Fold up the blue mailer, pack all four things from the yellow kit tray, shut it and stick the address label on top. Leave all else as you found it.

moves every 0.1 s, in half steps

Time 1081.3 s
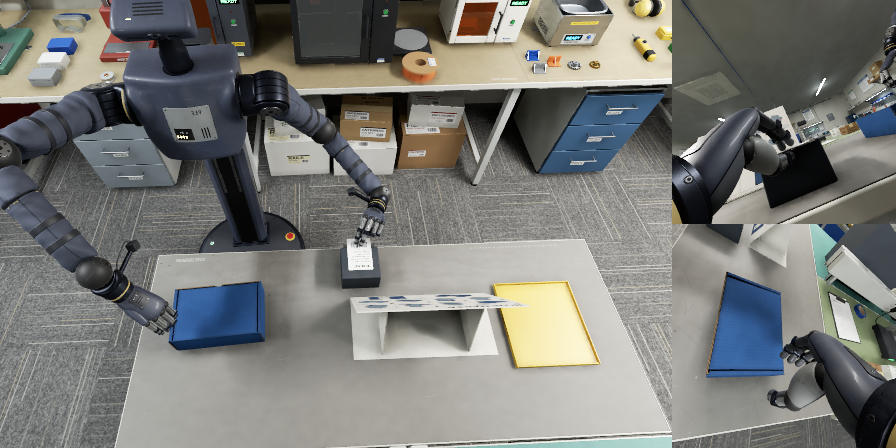C556 R381754351487599505592514463054t515512624i521581626m504581625r487582621l472584609e318655398 L517775419464537414498591540005t515464624i524445625m506443625r490460566l478461560e486749518

Lt500496500i500505500
L500490500t500496500i500504500
L500468497t500496500
L500448497t500498500i500499500
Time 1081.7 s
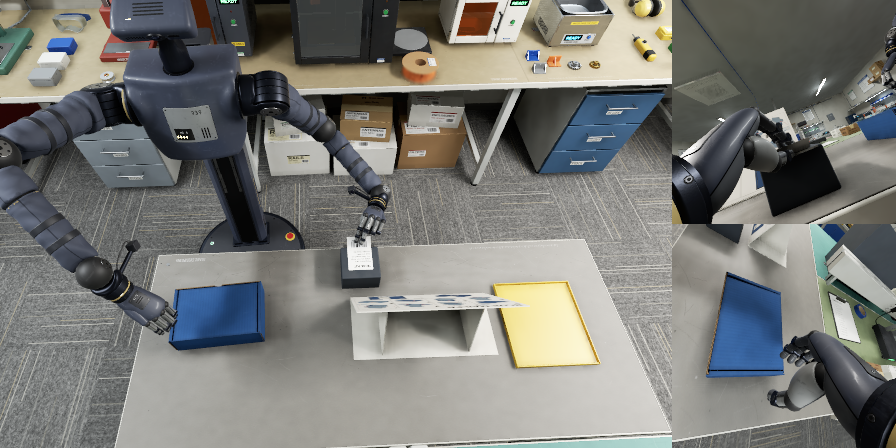C556 R381754351487599505592514463054t515512624i521581626m504581625r487582621l472584609e318655398 L517772419464537414498591541001t515462625i524448626m506443625r490460566l478461560e486748520

L500438506t500496499i499502499m500501500l501500499e501484528
L499434520t501492497i498505498m500503499r500500497l501500497e498480537
L498434537t501495498m500502499e493472546
L497444538500502500500r500500497e494474541
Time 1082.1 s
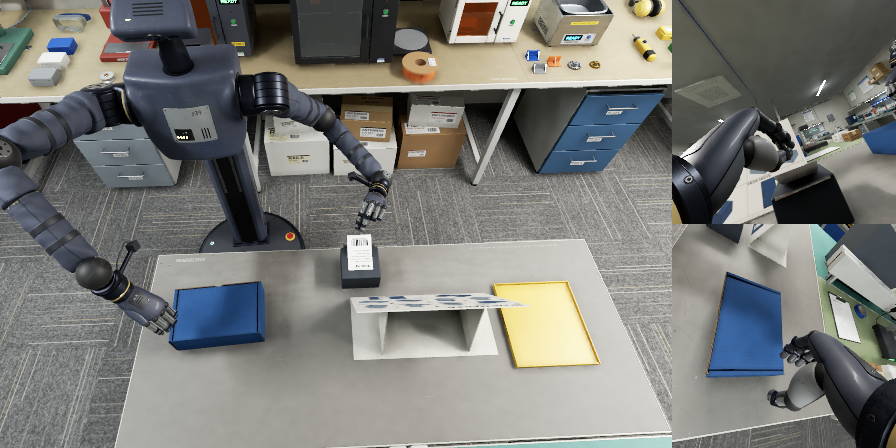C556 R381754351487599506592514463054t515512624i521581626m504581625r487582621l472584609e318655398 L517757424464538415499591541000t515458623i523449625m506445624r490460563l479461557e486743528

L499472523t501497499i500503499m500501500r500500497l500500498e495486521
Lt501496499i500503499m500501500r500500497l500500498e498498504
L500502497t501494498i499504499m500502499r500500497l500500498
Lt501494498m500502499r500500497l501499498
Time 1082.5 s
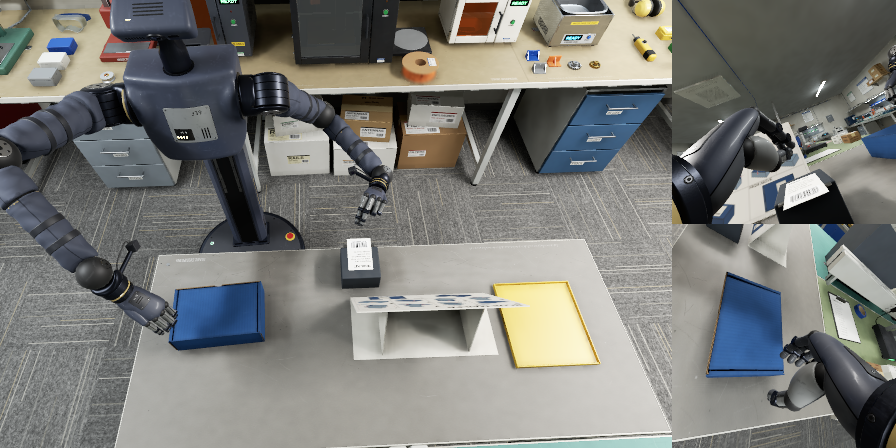C556 R381754351487599506592514463054t515512624i521581626m504581625r487582621l472584609e318655398 L517755425463538415499591541000t515457623i524450625m506446624r490460560l479461555e485741531

L500508506t501496498i499503499m500501499l500500499
L500526518t501504500i501494501m500495501r500500502l500500501
L500542524t500514501i502487500m500487501r500500504l500501504
L499546523t500517502i500488500m500485502
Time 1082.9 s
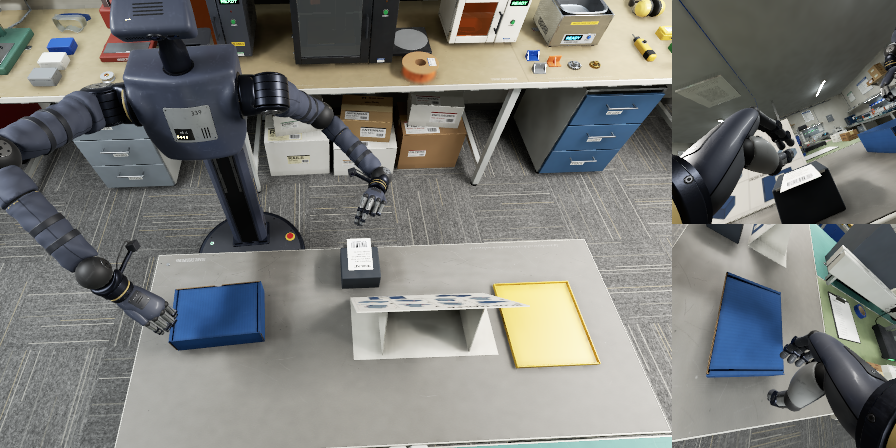C556 R381754351487599505592514463054t515512624i521581626m504581625r487582621l472584609e318655398 L516761429463537415499591541009t515465624i525442626m506439624r490460562l479461556e484742530

L499546517i499487500r500500502l500500502
L500544508r500500502l500500502
L499542501500500500500m500499500r500500502
L500540494i500498500
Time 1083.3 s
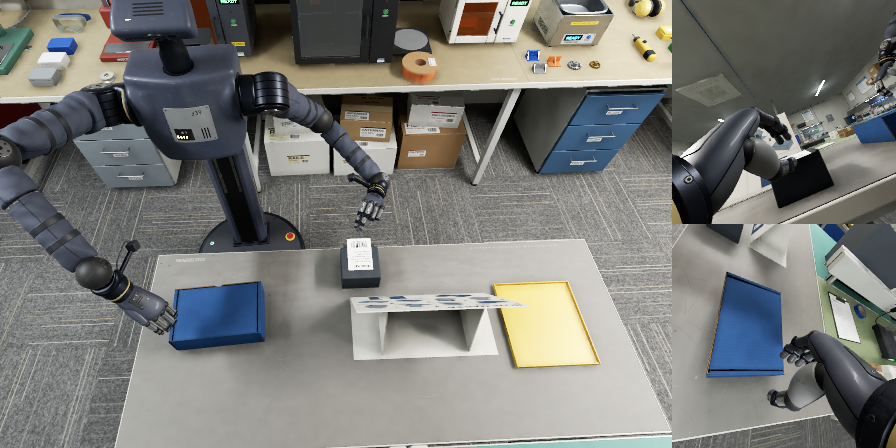C556 R381754351487599505592514463054t515512624i521581626m504581625r487582621l472584609e318655398 L516770431464537415499591541028t515475625i523432626m506431625r490460564l479461559e483745528

L501532486r500500502
L501522477
L503512470
L502504466
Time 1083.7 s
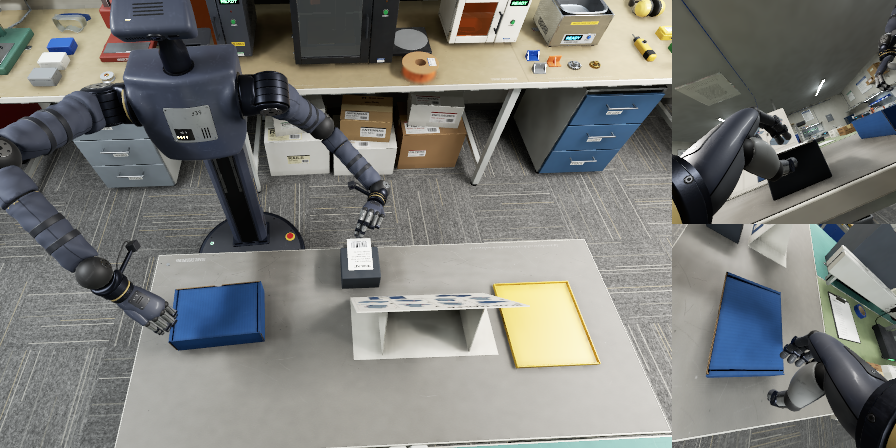C556 R381754351487599505592514463054t515512624i521581626m504581625r487582621l472584609e318655398 L517775425463537415499591540029t515475625i523432626m506431625r491460566l479461559e484747523

L502500466
L500500465
L501500472
L502498485
